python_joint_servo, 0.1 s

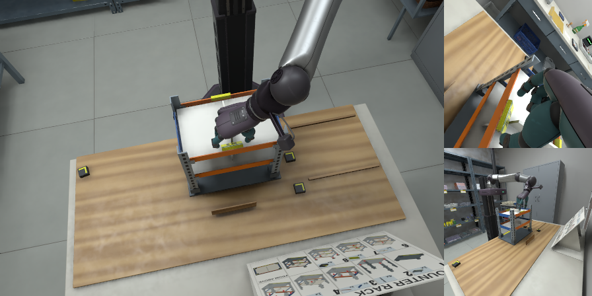R joints -27 89 -74 62 43 64 66, 640 -150 283, -15 -2 -99, 1 -100 2, 43, tips 15 7 124, 15 86 125, 7 44 74, -10 40 66, -22 39 60. Torso joints 973. Base. Camera 1032 -212 992, -47 4 -88, 19 98 -5
arm.servo_j([-0.469, 1.562, -1.296, 1.087, 0.747, 1.125, 1.155])
arm.gripper.move(0.043)
arm.move_thumb(0.015, 0.007, 0.124)
arm.move_index(0.015, 0.086, 0.125)
arm.move_middle(0.007, 0.044, 0.074)
arm.move_ring(-0.010, 0.040, 0.066)
arm.move_little(-0.022, 0.039, 0.060)
torso.move(0.973)
base.move(0.000, 0.000, 0.000)

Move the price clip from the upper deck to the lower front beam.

arm.servo_j([-0.463, 1.587, -1.286, 1.077, 0.764, 1.114, 1.163])
arm.move_little(-0.021, 0.039, 0.060)
